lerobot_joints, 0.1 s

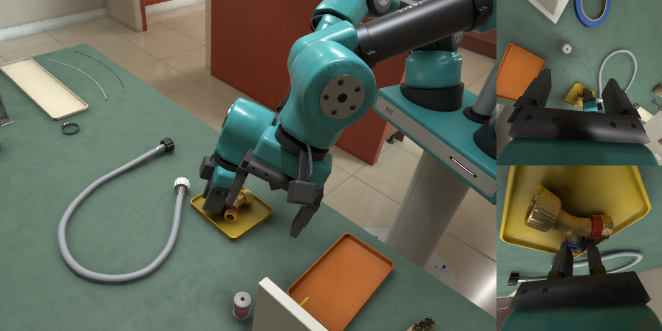R joints -22 70 67 -44 41 72, 817 36 30, 33 -5 -94, 33 94 7, 25. L joints -7 47 69 -30 47 69, 827 257 223, 37 1 -93, 70 -67 26, 85. Camera 1038 581 617, -37 -67 -64, -90 43 6
{"right_j1.pos": -21.7, "right_j2.pos": 70.0, "right_j3.pos": 67.2, "right_j4.pos": -44.4, "right_j5.pos": 41.2, "right_j6.pos": 72.0, "right_grip.pos": 27, "left_j1.pos": -6.5, "left_j2.pos": 47.0, "left_j3.pos": 69.3, "left_j4.pos": -30.4, "left_j5.pos": 47.3, "left_j6.pos": 68.5, "left_grip.pos": 91}

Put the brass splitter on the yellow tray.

{"right_j1.pos": -21.7, "right_j2.pos": 70.0, "right_j3.pos": 67.2, "right_j4.pos": -44.4, "right_j5.pos": 41.2, "right_j6.pos": 72.0, "right_grip.pos": 43, "left_j1.pos": -6.5, "left_j2.pos": 47.0, "left_j3.pos": 69.3, "left_j4.pos": -30.4, "left_j5.pos": 47.3, "left_j6.pos": 68.5, "left_grip.pos": 91}
